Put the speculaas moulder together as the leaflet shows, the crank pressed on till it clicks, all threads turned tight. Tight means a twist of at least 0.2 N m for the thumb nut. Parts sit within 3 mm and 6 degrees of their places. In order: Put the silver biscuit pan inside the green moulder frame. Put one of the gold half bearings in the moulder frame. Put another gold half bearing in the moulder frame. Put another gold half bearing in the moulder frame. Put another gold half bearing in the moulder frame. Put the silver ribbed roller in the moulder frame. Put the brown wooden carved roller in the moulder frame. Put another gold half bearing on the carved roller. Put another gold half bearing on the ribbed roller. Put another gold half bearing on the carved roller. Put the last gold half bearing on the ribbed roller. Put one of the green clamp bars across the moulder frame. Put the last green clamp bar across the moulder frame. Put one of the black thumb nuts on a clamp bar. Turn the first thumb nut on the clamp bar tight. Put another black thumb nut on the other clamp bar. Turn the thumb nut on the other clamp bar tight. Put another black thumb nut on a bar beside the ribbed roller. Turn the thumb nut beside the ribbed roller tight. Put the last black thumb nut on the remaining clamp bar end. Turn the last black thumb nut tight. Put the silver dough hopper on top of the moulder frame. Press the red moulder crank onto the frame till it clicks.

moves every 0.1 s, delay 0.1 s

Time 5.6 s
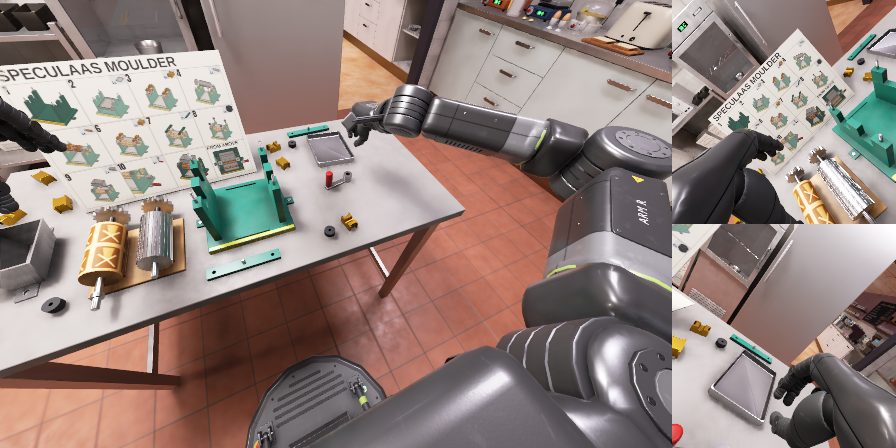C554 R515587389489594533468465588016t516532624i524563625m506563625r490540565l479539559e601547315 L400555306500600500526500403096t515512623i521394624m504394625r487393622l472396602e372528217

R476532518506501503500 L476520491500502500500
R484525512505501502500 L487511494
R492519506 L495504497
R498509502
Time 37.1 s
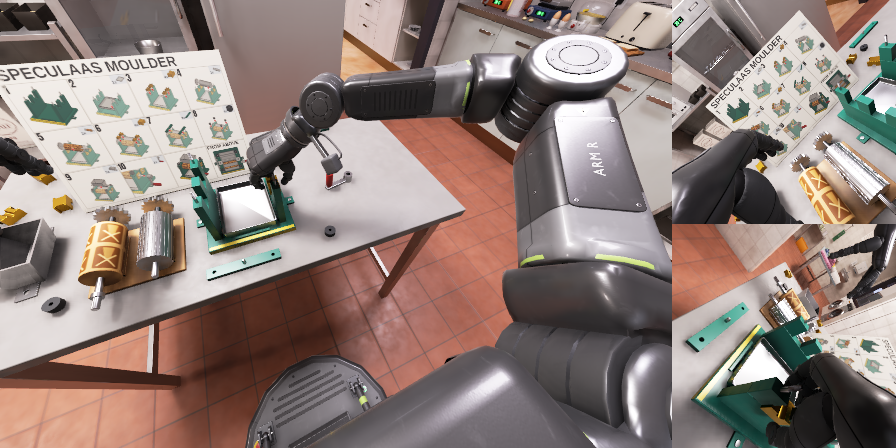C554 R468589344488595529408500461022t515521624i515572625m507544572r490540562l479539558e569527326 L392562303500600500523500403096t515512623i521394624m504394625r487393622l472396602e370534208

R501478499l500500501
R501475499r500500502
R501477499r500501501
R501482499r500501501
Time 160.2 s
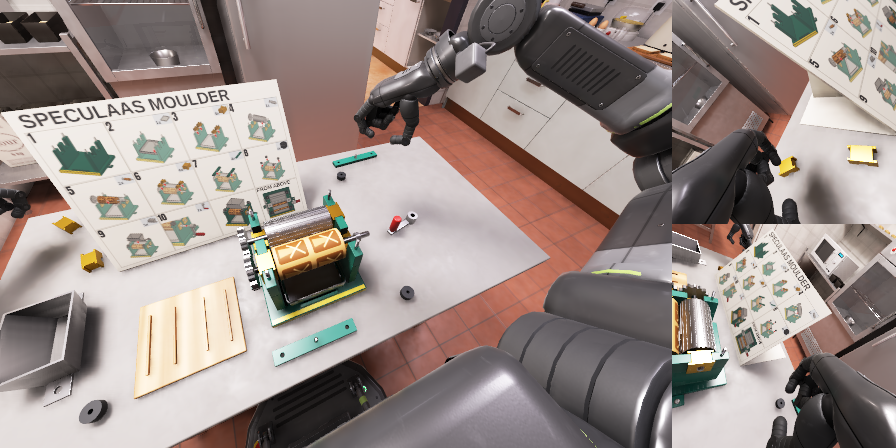C554 R527562349500600499409500542018t517524607i517569608m506544574r490540566l479539559e613535301 L352594310501600499474500403027t516482607i516425608m506457574r490460566l479461560e369542216

R553501512500524500500 L495520535501509501500
R551500511500524499500 L497518523501506501500
R547500510500522499500 L499515511
R539500508501518499500 L499508502500501500500
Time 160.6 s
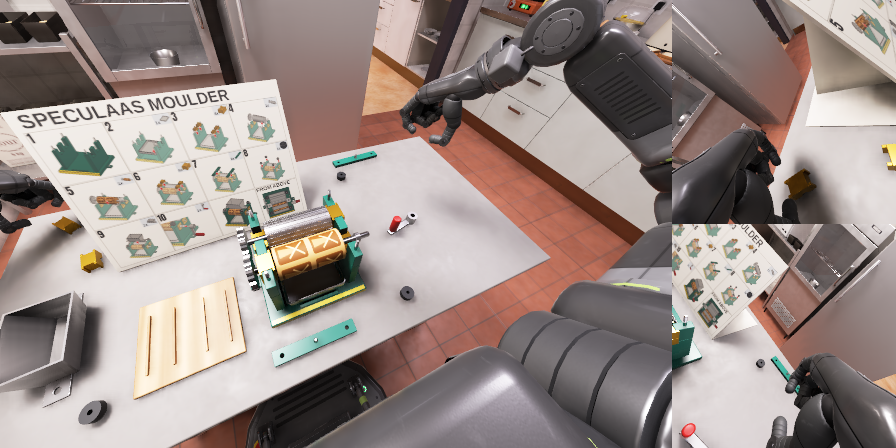C554 R548562354499600499429500570018t517524607i517569608m506544574r490540566l479539559e621543291 L349603324500600500461500408027t516482607i516425608m506457574r490460566l479461560e375548236

R530499506501514499500 L499502500
R517499503500508499500
hold
R501499499
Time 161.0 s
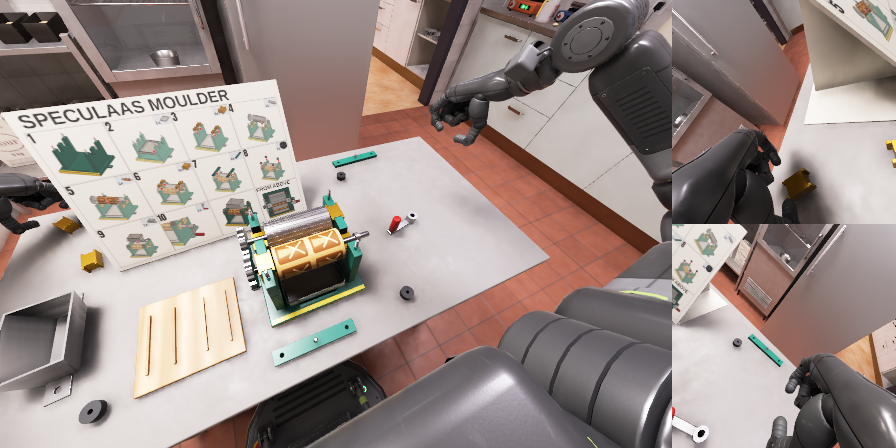C554 R561563357500600500444500583018t517524607i517569608m506544574r490540566l479539559e624547287 L349606325500600500461500408027t516482607i516425608m506457574r490460566l479461560e376550239

hold
hold
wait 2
R498499499 L498499498
hold
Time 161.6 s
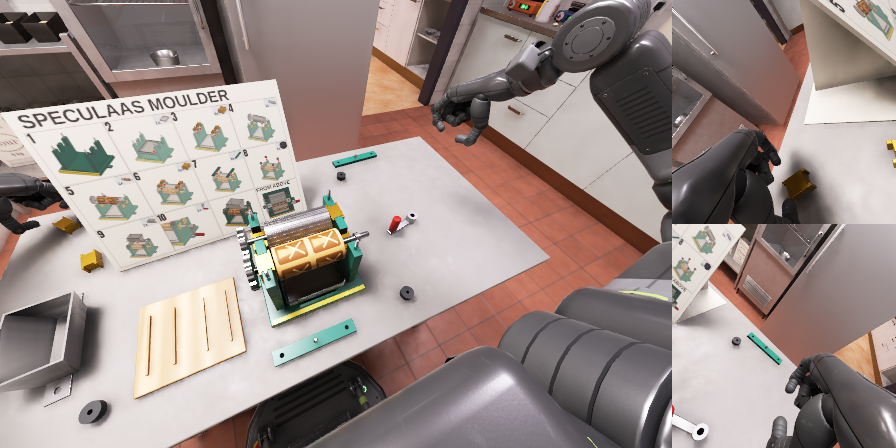C554 R561563357500600500445500583018t517524607i517569608m506544574r490540566l479539559e624547287 L349606325500600500461500408027t516482607i516425608m506457574r490460566l479461560e376550239

hold
hold
L502507500t500497500i500503500
L503514500t500497499i500503499l500500499
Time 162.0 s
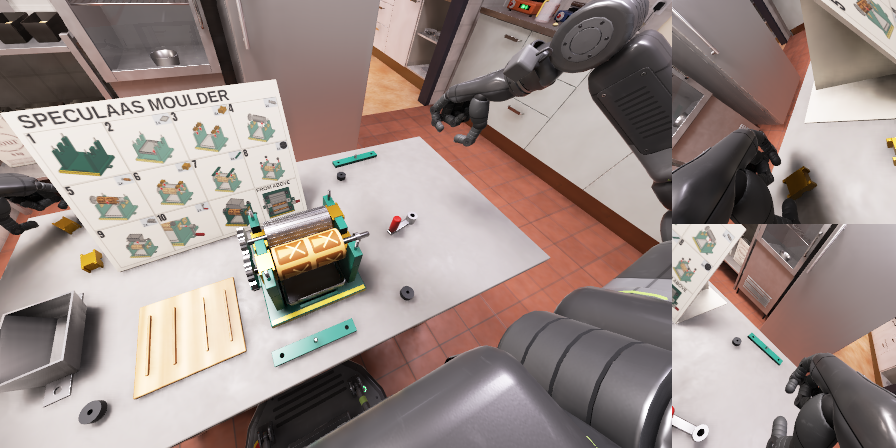C554 R561563357500600500444500583018t517524607i517569608m506544574r490540566l479539559e624547287 L348606325500600500461500408027t516482607i516425608m506457574r490460566l479461560e376550239

L503518500t500498500i500502500l501500500
L501515500501500501500t500498499i500502499
L500510499t501496499i501505499m500500498r500499498l500500498
Lt500501500i500501500m500500501r500500501l499500500
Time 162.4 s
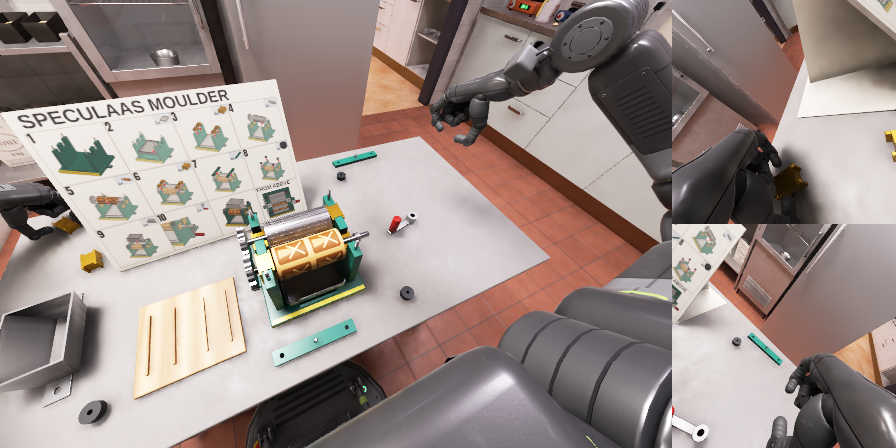C554 R561563357500600500444500583018t517524607i517569608m506544574r490540566l479539559e624547287 L349613325500600500461500408022t516479606i517428607m506457574r490460566l479461560e376553239

L500499499t500501501i499498501m500500501r500500501l500500501
Li499497501
Li500498500
hold
Lt501497500i501503500
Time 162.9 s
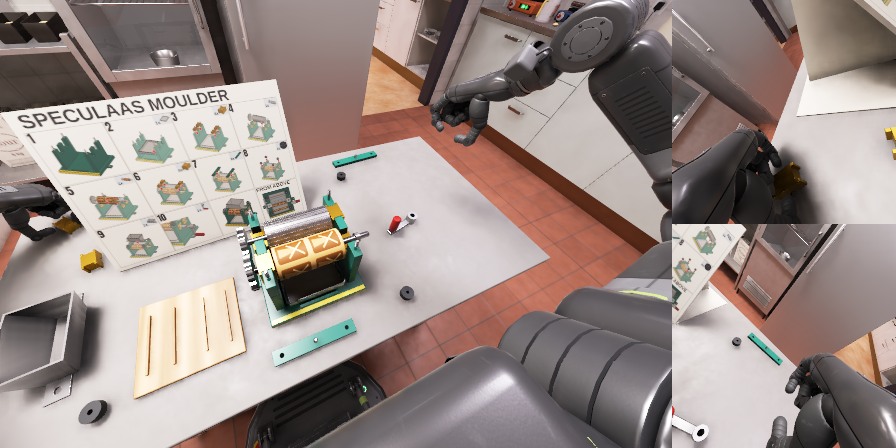C554 R561563357500600500444500583018t517524607i517569608m506544574r490540566l479539559e624547287 L349613325500600500461500408022t516479607i517427608m506457574r490460566l479461560e376553239

Lt501495499i501505500
Li500505500
Lt500497500i500505500
Li500505500
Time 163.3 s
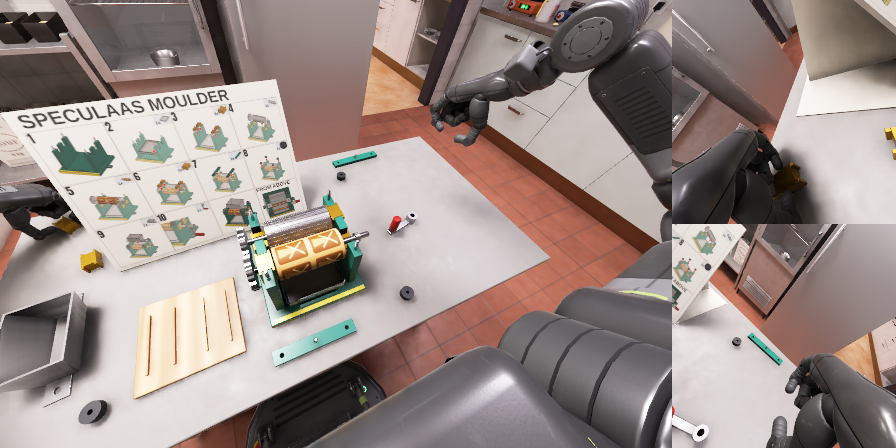C554 R561563357500600500444500583018t517524607i517569608m506544574r490540566l479539559e624547287 L349613325500600500461500408015t517475606i517432608m506457574r490460566l479461560e376553239

Lt500498500i500505500
Lt500498500i500502500
Lt500501500
Lt500498499i500503498m500500499r500500499l500500499
Lt501495498i501506497m500500497r500500497l500500497
Lt501493497i502508496l501500497
Li501507497m500500497r500500497
